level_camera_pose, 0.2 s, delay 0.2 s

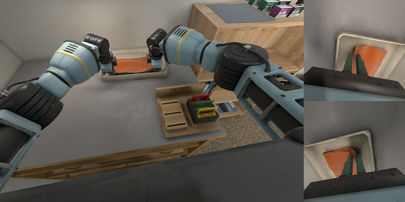R 16 451 547, -4 94 33, 9 34 -94, 12. L -222 451 518, -3 94 33, -10 -33 94, 12. Base. Head -10 55. Camera 479, 0 82 57, 100 0 0
R504613387496594533509534406012 L444613380497594533490467594012 B500500500 E500500

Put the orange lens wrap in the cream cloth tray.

R504608383496594533509534406028 L445608376498594533491467594028
